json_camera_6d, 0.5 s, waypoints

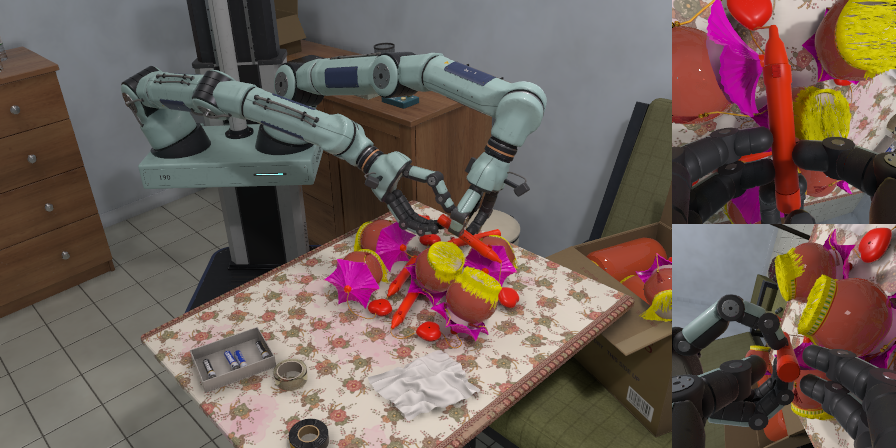R 216 -19 1347, 73 62 -27, -39 71 59, 32, tips 0 -28 177, 15 27 178, -15 27 178. L 256 19 1334, -36 87 34, -48 13 -86, 14, tips 0 18 158, 15 -18 159, -15 -18 160. Camera 1562, -8 -86 -50
{"right": {"position": [0.216, -0.019, 1.347], "rotation": [-0.556, 0.326, -0.764, -0.388, 0.711, 0.586], "gripper": 0.032, "thumb": [0.000, -0.028, 0.177], "index": [0.015, 0.027, 0.178], "middle": [-0.015, 0.027, 0.178]}, "left": {"position": [0.256, 0.019, 1.334], "rotation": [0.795, 0.479, -0.372, -0.484, 0.134, -0.865], "gripper": 0.014, "thumb": [0.000, 0.018, 0.158], "index": [0.015, -0.018, 0.159], "middle": [-0.015, -0.018, 0.160]}}

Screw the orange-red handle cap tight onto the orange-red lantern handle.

{"right": {"position": [0.217, -0.018, 1.347], "rotation": [-0.558, 0.329, -0.762, -0.385, 0.710, 0.589], "gripper": 0.022, "thumb": [0.000, -0.022, 0.177], "index": [0.015, 0.023, 0.178], "middle": [-0.015, 0.023, 0.178]}, "left": {"position": [0.256, 0.019, 1.334], "rotation": [0.795, 0.479, -0.372, -0.484, 0.134, -0.865], "gripper": 0.000, "thumb": [0.000, 0.008, 0.152], "index": [0.015, -0.007, 0.153], "middle": [-0.015, -0.009, 0.155]}}
